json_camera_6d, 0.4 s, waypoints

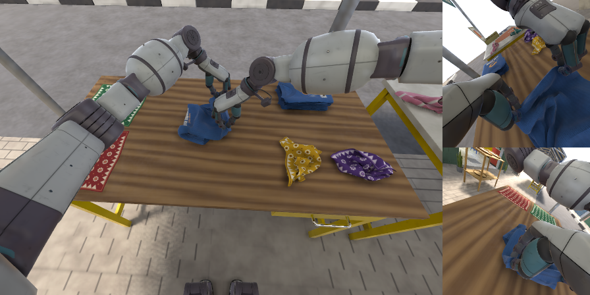R 20 -94 703, 0 57 82, -100 -4 3, 0, tips 22 50 151, 30 69 154, 6 69 153. L -16 -246 808, -1 55 84, -100 -5 2, 0, tips 23 -51 151, 30 -71 154, 5 -69 153. Base. Head 0 56. Camera 1406, 0 -56 -83
{"right": {"position": [0.020, -0.094, 0.703], "rotation": [-0.047, 0.822, -0.568, -0.999, -0.038, 0.029], "gripper": 0.000, "thumb": [0.022, 0.050, 0.151], "index": [0.030, 0.069, 0.154], "middle": [0.006, 0.069, 0.153]}, "left": {"position": [-0.016, -0.246, 0.808], "rotation": [-0.052, 0.834, -0.550, -0.999, -0.049, 0.020], "gripper": 0.000, "thumb": [0.023, -0.051, 0.151], "index": [0.030, -0.071, 0.154], "middle": [0.005, -0.069, 0.153]}, "base": [0.000, 0.000, 0.000], "head": [-0.001, 0.977]}

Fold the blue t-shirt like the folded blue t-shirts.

{"right": {"position": [-0.014, -0.121, 0.662], "rotation": [-0.048, 0.820, -0.570, -0.999, -0.038, 0.030], "gripper": 0.000, "thumb": [0.025, 0.071, 0.143], "index": [0.029, 0.053, 0.148], "middle": [0.007, 0.063, 0.151]}, "left": {"position": [-0.043, -0.272, 0.767], "rotation": [-0.052, 0.831, -0.553, -0.999, -0.048, 0.021], "gripper": 0.000, "thumb": [0.025, -0.070, 0.143], "index": [0.029, -0.055, 0.148], "middle": [0.006, -0.065, 0.151]}, "base": [0.000, 0.000, 0.000], "head": [-0.001, 0.977]}
